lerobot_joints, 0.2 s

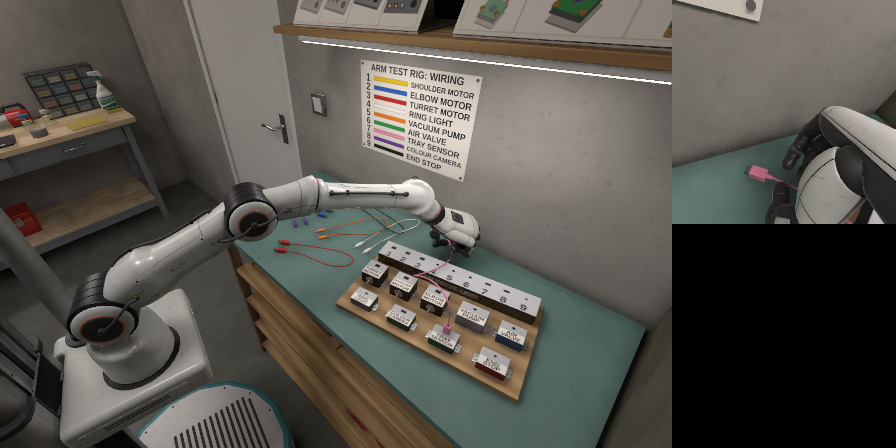R joints 10 61 46 -20 38 28, 946 -140 24, 17 19 -97, 80 -59 2, 9, tips 25 45 154, 25 88 157, 9 62 105, -14 57 93, -30 55 84. Torso joints 504. Base. Camera 265 -649 731, 38 70 -60, 85 -52 -7
{"j1.pos": 9.9, "j2.pos": 61.0, "j3.pos": 45.9, "j4.pos": -20.1, "j5.pos": 38.4, "j6.pos": 28.0, "grip.pos": 7, "thumb_x.pos": 24.5, "thumb_y.pos": 44.8, "thumb_z.pos": 154.2, "index_x.pos": 24.9, "index_y.pos": 88.5, "index_z.pos": 156.8, "middle_x.pos": 9.2, "middle_y.pos": 61.7, "middle_z.pos": 105.1, "ring_x.pos": -14.1, "ring_y.pos": 57.0, "ring_z.pos": 93.3, "little_x.pos": -30.4, "little_y.pos": 55.4, "little_z.pos": 84.1, "t1.pos": 504.2, "forward.pos": 0.0, "left.pos": 0.0, "turn_left.pos": 0.0}

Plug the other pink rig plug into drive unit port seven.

{"j1.pos": 9.6, "j2.pos": 61.7, "j3.pos": 45.2, "j4.pos": -20.4, "j5.pos": 38.4, "j6.pos": 28.5, "grip.pos": 7, "thumb_x.pos": 24.0, "thumb_y.pos": 45.3, "thumb_z.pos": 154.4, "index_x.pos": 24.9, "index_y.pos": 88.9, "index_z.pos": 157.0, "middle_x.pos": 9.1, "middle_y.pos": 61.8, "middle_z.pos": 105.7, "ring_x.pos": -14.2, "ring_y.pos": 57.1, "ring_z.pos": 92.7, "little_x.pos": -30.1, "little_y.pos": 55.4, "little_z.pos": 84.5, "t1.pos": 504.2, "forward.pos": 0.0, "left.pos": 0.2, "turn_left.pos": 0.0}
